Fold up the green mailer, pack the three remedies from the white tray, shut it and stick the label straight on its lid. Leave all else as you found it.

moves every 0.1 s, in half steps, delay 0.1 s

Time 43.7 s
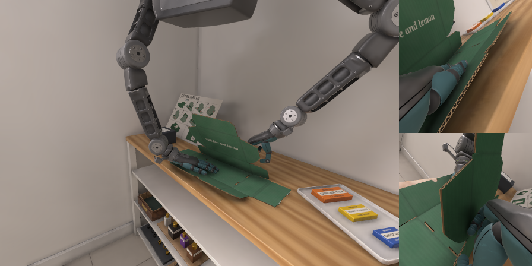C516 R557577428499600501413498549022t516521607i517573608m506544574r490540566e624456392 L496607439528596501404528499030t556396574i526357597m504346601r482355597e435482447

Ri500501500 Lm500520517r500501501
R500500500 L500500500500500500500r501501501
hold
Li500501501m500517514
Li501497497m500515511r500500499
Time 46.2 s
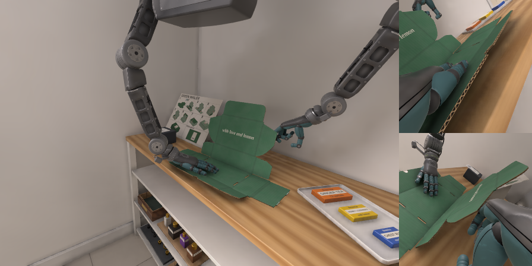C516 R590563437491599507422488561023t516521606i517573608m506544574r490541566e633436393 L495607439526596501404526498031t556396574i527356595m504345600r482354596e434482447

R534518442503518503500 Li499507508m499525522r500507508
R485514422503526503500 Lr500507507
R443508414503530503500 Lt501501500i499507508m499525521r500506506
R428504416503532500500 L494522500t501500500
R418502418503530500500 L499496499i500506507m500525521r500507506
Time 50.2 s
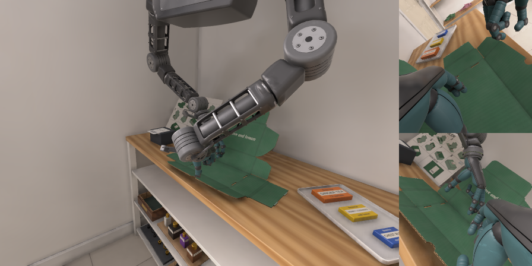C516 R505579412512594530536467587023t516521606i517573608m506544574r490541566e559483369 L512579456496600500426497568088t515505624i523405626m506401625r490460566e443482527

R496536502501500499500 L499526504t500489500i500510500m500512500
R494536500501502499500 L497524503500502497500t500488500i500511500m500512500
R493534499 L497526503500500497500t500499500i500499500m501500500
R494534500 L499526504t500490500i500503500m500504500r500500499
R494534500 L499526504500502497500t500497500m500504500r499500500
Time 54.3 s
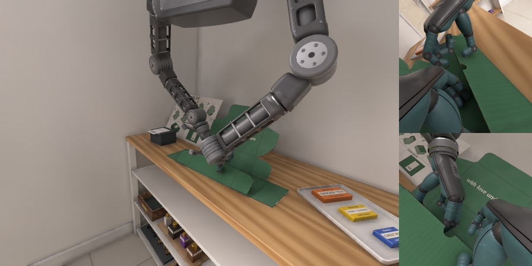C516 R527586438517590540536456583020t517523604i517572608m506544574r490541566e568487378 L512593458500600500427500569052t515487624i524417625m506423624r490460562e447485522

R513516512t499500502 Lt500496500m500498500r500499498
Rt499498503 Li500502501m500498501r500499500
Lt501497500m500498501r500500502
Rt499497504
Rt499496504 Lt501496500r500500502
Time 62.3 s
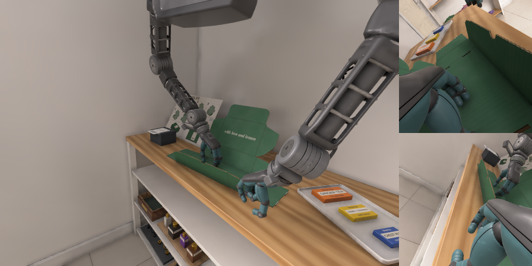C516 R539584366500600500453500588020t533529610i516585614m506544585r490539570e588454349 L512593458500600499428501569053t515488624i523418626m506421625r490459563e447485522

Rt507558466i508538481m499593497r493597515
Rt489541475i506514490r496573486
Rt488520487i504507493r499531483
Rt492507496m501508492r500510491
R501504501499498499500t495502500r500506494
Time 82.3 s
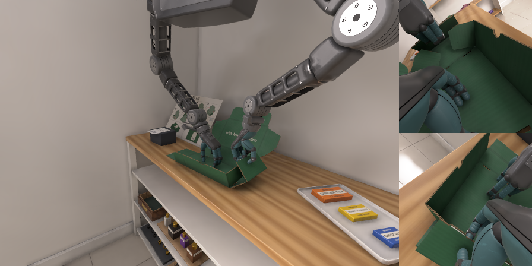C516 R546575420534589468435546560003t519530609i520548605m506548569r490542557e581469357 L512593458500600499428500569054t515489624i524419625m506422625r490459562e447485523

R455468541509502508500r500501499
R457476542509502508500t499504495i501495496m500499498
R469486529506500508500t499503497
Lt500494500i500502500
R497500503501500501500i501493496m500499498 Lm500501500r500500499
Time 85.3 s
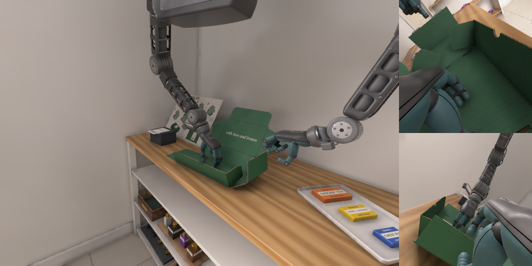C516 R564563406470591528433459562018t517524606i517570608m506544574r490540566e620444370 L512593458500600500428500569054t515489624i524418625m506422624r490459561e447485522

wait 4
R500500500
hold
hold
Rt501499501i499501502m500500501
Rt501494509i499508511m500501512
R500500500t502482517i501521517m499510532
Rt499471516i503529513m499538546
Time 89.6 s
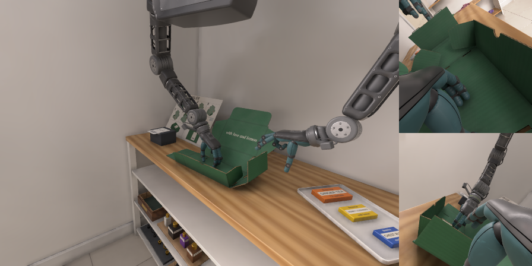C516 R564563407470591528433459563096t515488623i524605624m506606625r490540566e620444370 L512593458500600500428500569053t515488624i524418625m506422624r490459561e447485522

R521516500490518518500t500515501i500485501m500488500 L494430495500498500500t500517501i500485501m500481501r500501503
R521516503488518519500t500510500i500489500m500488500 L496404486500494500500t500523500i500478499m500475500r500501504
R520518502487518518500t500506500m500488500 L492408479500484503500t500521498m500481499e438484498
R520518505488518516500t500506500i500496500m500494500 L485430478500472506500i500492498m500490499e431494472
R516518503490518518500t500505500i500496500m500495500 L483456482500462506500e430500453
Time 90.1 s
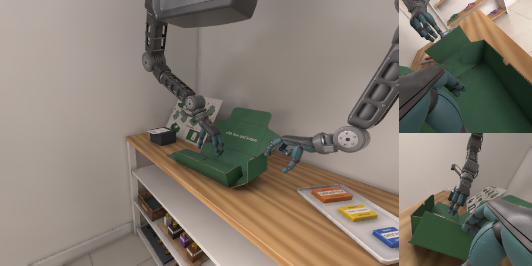C516 R569566407461589524451457576063t515508625i524586626m506586625r490540566e619448372 L510575455498600500423499564096t515510624i524396625m506395626r490460566e437482525

R514518505490518518500t499500500i500501500m500499500 L482476484500458506500
R513518506490518518500t500506500i500497500m500495500r500500499 L484488485502460507500
R513518509488518516500t500499500i500501500m501500500r500500501 L484492485500460508500
R511516512488518516500t501506500i500496500m500497500r500500499 L487494488502460507500
R509518514488516516500t500499500i500499500m501500500r500500501 L484496488502460507500
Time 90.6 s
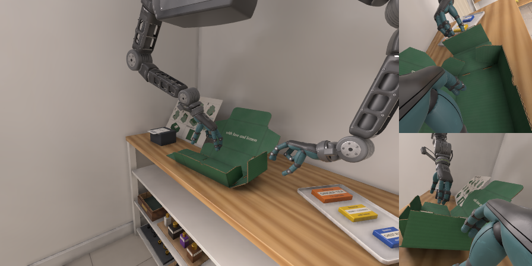C516 R573570409451584523470459586056t515512625i524583626m506582625r490540566e617454374 L506570451492600499406493534096t515512623i524395624m506394625r490460566e422482512

R508518512490516518500 L486496485502460507500
R508518512488518519500m500501500 L486496485500460506500
R506516514488518519500 L484496485500460506500
R505516515490518518500 L482496487502460507500
R505518515490518518500 L485496487500460508500e483496450
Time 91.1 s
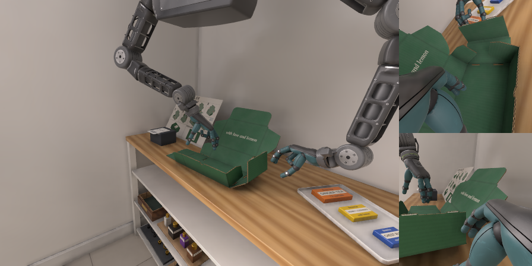C516 R574574412441578523489464593055t515512625i523582626m506582625r490540566e615459377 L502569448487599495401487500096t515512623i524395624m506394625r490460566e413482496

R504518514488518516500 L485496487500460508500
R504518517488518516500 L484498488502462507500
R504516517488518516500e491520516 L484498485502462507500
R505518515490518518500 L485500487502460507500
R505518518490518518500 L485504487499460507500
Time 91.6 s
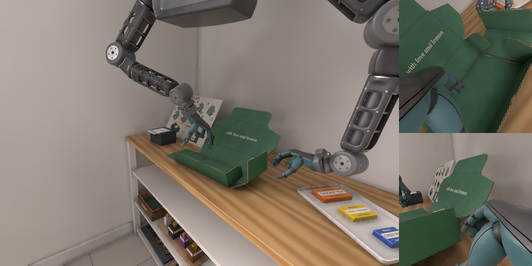C516 R575578416434571526509473596055t515512625i524582626m506582625r490540566e612465380 L498568445482598491408480466096t515512623i524395624m506394625r490460566e410480484

R502518515490518518500 L484520488499462507500
R502518515488518516500 L484538488502466507500
R505518515488518516500 L491558492502476504500
R505516515488518516500 L496570496e530518487
R504516517488518519500 L503566506e531522501
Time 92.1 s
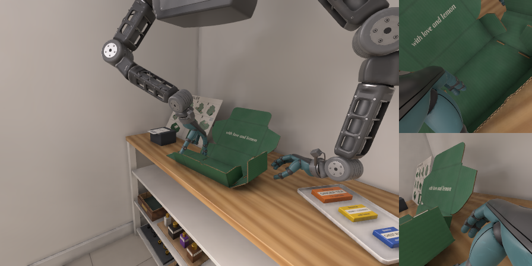C516 R576582420428563530527485595055t515512625i523582626m506582625r490540566e608470383 L494576441481597485422476442096t515512623i524395624m506394625r490460566e411480472

R504518517490518518500 L507554507500500500500e528520501
R502518515490516518500 L507540507
R502516515488516516500 L506532505
L502524504
R499504504497504503500 L501518501
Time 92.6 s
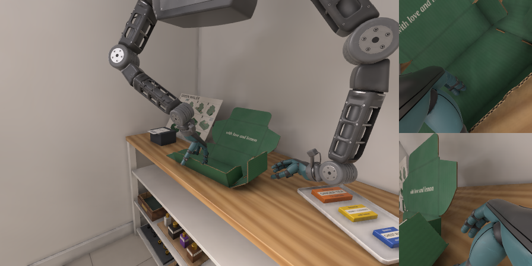C516 R576586424424555535542500591055t515512625i523582626m506582625r490540566e605474386 L495588443481597486422476442096t515512623i524395624m506394625r490460566e418484472

R500502500500502500500 L500510500
hold
R501500499500500500500
Lt501498501
hold
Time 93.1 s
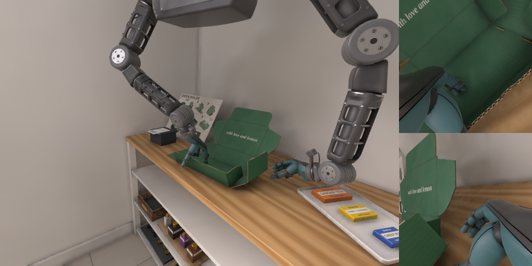C516 R576586424424554536542500591055t515512625i524582626m506582625r490540566e604475386 L496589443481597486422476442096t515513623i524395624m506394625r490460566e419485472

hold
hold
L504504504496500507500t500498501i500506501m500507500
L509504508493500510500i500512501m500513500
L512502511491500513500i500511500m500514500
L507502507489500515500t500499500m500507501
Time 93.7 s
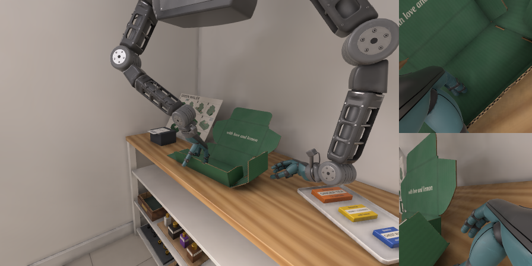C516 R576586424424555536542500591055t515512625i524582626m506582625r490540566e604475386 L497589444478596484423473443096t515512623i524402627m506398624r490460566e420485472

L507502507491500513500m500504500
L507504507492500509500t500492502i500499500
R500500500 L506506505493500507500t500490503i500499501m500502501r500499498
L504508504496500507500r500500497
L503508506497500506500t500491501i500499500m500503500r500500497
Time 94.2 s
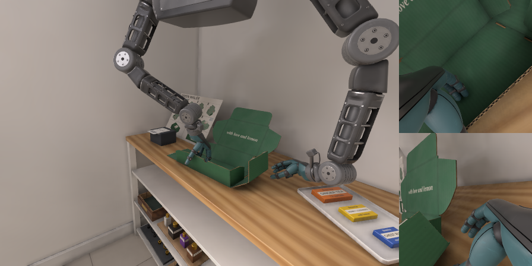C516 R576586424424555536542500591055t515512625i524582626m506582625r490540566e604475386 L499589445471593478425464445083t515507624i523410626m506409625r490460565e423487473

L500510503i500499500r500500497
Lr500500497
Lt500497500i501498500m500502500r500499497
Lt500496500i501498500m500502500
Li501499500m500502500r500499499
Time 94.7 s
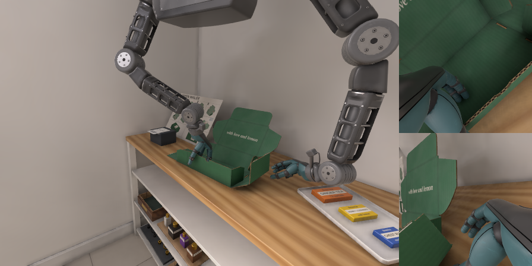C516 R576586424424555536542500591055t515512625i524582626m506582625r490540566e604475386 L500589445470593477426463445071t515499625i523414626m506412625r490459560e423487473

Lm500502500
Lt499499500
Lt499500500r500500501
R496504510t500498500i500502500m500502500 L494512500t499501500i500498500m500499500r500500502
R489510528500502503500 L494518500t500502500r500501503
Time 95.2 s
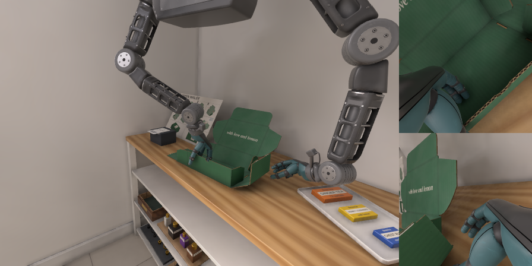C516 R576586424424555536542500591055t515512625i524582626m506582625r490540566e604475386 L500589445471593477426463445068t515498625i523415626m506415625r490458560e423487473

R482516543503502506500 L494522500i501497500r500501503
R481518548503502506500 L490520499i501495500
R481506542505502507500 Lr500500502
R479488535505502512500 Lt500499500
R472478531508500518500
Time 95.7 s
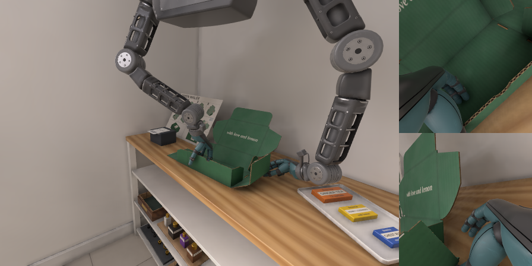C516 R572589435422550538544500590059t515510625i524584626m506584625r490540566e600479391 L501590446472593478425464444069t515501625i522418625m506416625r490459564e424487473

R468482533510500522500 L489518498r500500501
R465492530511500521500
R466498526509500517500
R473500518505500510500
R479500514
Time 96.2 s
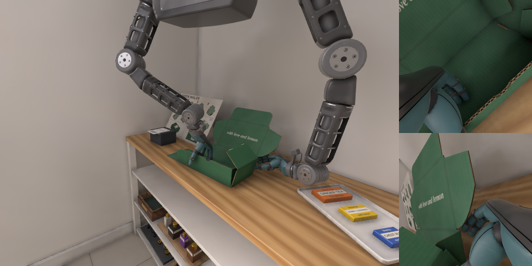C516 R565585442415534541544500590059t514510625i524584626m506584625r490540566e596484395 L501590446472593478425464444069t515502624i522418625m506416625r490459565e424487473

R485502511
R489502506t502500500
hold
R490500502501502501500 Lm501496501
Rt502502500
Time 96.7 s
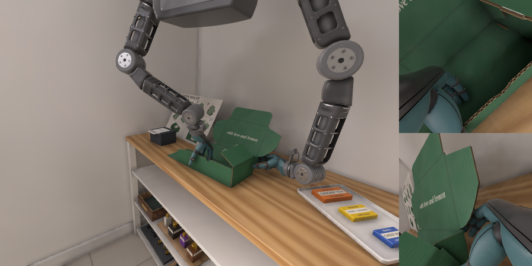C516 R563585443415533541543500590060t514509624i524584626m506584625r490540566e595485396 L501590446472593478425464444069t515502624i522419625m506417625r490459565e424487473

hold
R490502502500500500500t502507500i500495500m500494500
R487500494498496496500t501503500i500499500m500499500 L487524496
R481500485497492494500t501513499i500495499m500494499r500500498 L487528496
R476500481495492493500t502524497i499489499m500489498r500500497
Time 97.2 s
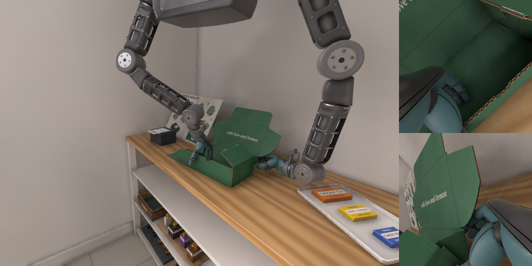C516 R563585442414534539541500591054t514512624i524581626m506581625r490540566e595484396 L501590446472593478425464444068t515502624i522420625m506418624r490459565e424487473

R475500480498492493500t503530494i499485498m500485497r500500497e515490495
R474498484498490493500r500500497e514490499 L483526495
R475498491500490494500t503520495i500488498m500491498r500500497e511492499
R477500493498492496500t502508498i500493499m500496500r500500497
R474500493t503502501i500495500m500499501r500500497
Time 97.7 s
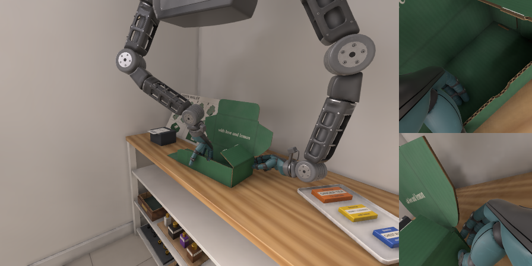C516 R559585437414540530533500594015t513536621i523568624m506564622r490540561e599481395 L501590446473594478425465444067t515502624i522421624m506419624r490459565e424487473

R471500493t502497502i500497500r500501497
R467500492t502493503i500499500m500501501
R464502495t502491503i500499500m500501501r500501499
R466502499t503491503i500499500m500501501r500501500
R469502502t503493502i500499500r500500502
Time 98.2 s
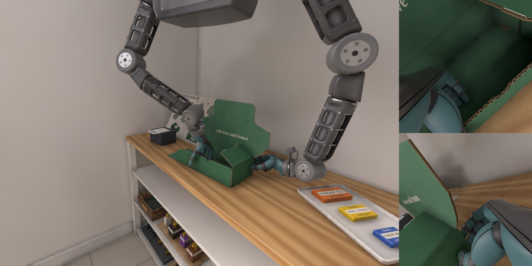C516 R558585436414541530533500594019t512534622i523569625m506567624r490541558e599481394 L501590446473594478425465444067t515503624i522422624m506420624r490459565e424487473

Rt503494502i500499500r500500503
Rt504495502m500500501r500499503
Rt504496502i500499500r500499503
Rr500499503
R477500498501508501500t504496501i500499500m500501500
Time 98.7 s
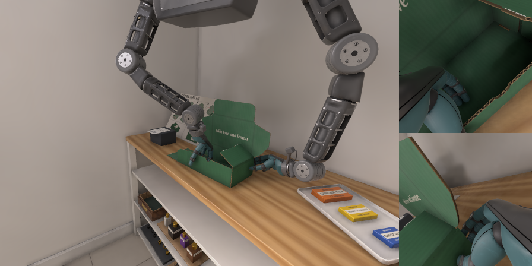C516 R557585436414541530533500595026t511528623i524570625m506568625r490541562e599481394 L501590446473594478425465444067t515503624i522422624m506420624r490459565e424487473

R480500495501524499500t504494501i500501500m500503500r500500502
R485500492500536497500t505493501i500504500m500506500r500500503
R488500492500542494500t505493501i500504500
R493498493500544492500t506493501i500503500
R490498491501544490500t507493501
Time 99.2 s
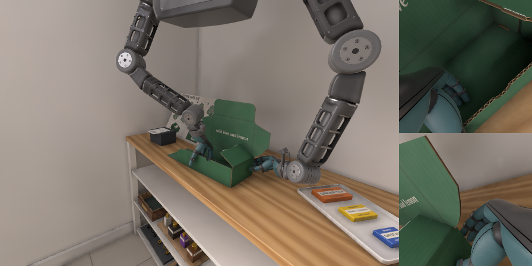C516 R558585435425544549553498585037t510523623i524574625m506574626r490540566e596481387 L501590446473594478425465444068t515503624i522422624m506419624r490459565e424487473

R488496489501542487500t508493502m500501500
R487496488502540486500t509493502
R484494488503538481500t510492502e457506472
R479492487504536477500t510492501
R477492487504532471500t510491501
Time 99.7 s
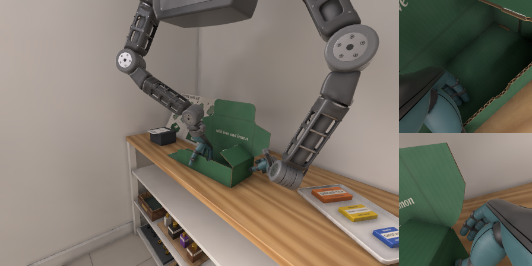C516 R559584433451551570577488563039t512522624i524575625m506575626r490540566e588481378 L501590446473594478425465444068t515503624i522422624m506419624r490459565e424487473

R472490486506528470500t511490501
R471490487507522466500t511489501
R470488489507518463500t511488501
R468488490506510460500
R470486492506504460500t511487501
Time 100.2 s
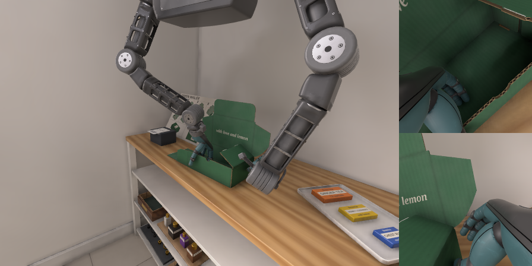C516 R556582429483557580580461545039t514522624i524575625m506575626r490540566e576483374 L501590446472594478425465444068t515503624i522422624m506419624r490459565e424487473

R470486494505498461500t511487501
R470486497502492462500t511487501
R470488500501486463500t512488501
R472488499501484463500
R473490500501480466500
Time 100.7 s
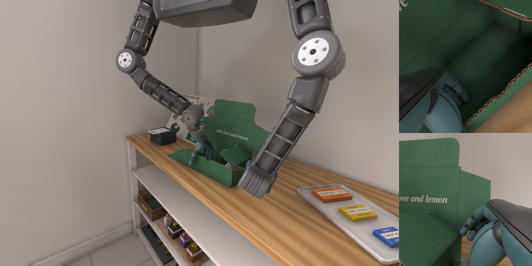C516 R553579428498559581559435548044t513517624i524575625m506575626r490540566e569485375 L501590446472594478425465444068t515503624i522422624m506419624r490459565e424487473

R475492501501474469500t513492500
R479492503503470473500t513494500
R483492504503466476500t513497500e530500511
R482494502503464479500t513499500e537498512
R486494504502462480500t512502500
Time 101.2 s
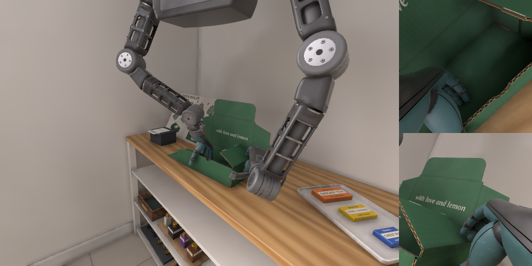C516 R549576428495558581527423557050t515510625i524575625m506575626r490540566e572485376 L501590446473594478425465444068t515503624i522422624m506419624r490459565e424487473

R485496502500462482500t511504500
R486496504498462485500t506502500i500499500m500498500
R486496504496462486500t500514499i499494499m500494498r500500498
R487498502494460489500t499519498i499491499m500492498r500500497
R490498502491460489500t500515498i500495499m500496498r500500497
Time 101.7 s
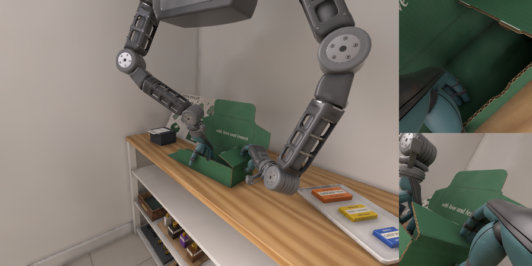C516 R546576428479562576495422562045t515512625i523572625m506571625r490540565e584482377 L501590446473594478425465444068t515503624i522422624m506419624r490459565e424487473

R492498506489460488500t501506499i501500500m500499500r500500497
R492498509488460486500r500501498
R490500508486462485500r500501498
R490502508482466484500r500501498
R489504506479470481500t502503500r500501498
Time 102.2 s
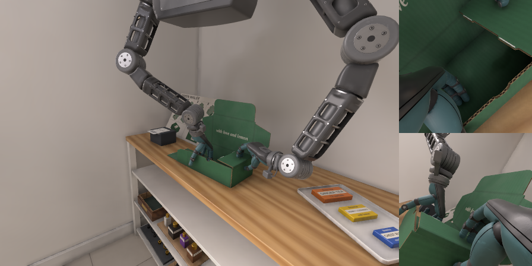C516 R544576428465573559466431564039t513516624i524570625m506570624r490541561e598476379 L501590446473594478425465444067t515503624i522422624m506419624r490459565e424487473

R488504508476472479500t502501500i500501500m500501500
R488506508475474477500t502500501i500502501m500501501
R488506508473478476500t502499501m500502501r500499501
R489508506472482475500i500502500r500499502
R489510506470486473500t501500500r500499503
